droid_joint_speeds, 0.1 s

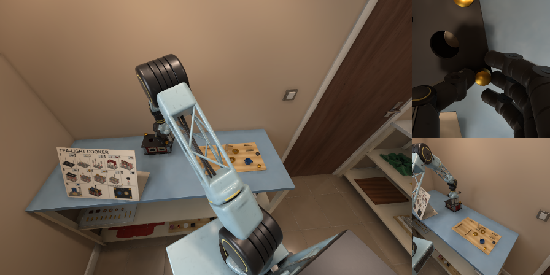R joints -13 45 -12 91 12 45 124, 790 66 993, -1 1 -100, -61 -79 0, 19, tips 0 -20 175, 30 13 176, 0 22 179, -30 12 175. Torso joints 603. Base. Camera 13 165 1757, 63 -33 -70, -46 -89 0

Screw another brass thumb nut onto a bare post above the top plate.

[-0.31, 0.08, -0.47, -0.03, 0.48, 0.10, 1.52, 0.98, 0.000, 0.000, 0.010, 0.000, 0.000, 0.000, 0.000, 0.000, 0.000, 0.000, 0.011, 0.009, 0.000, 0.000, 0.000, 0.00]
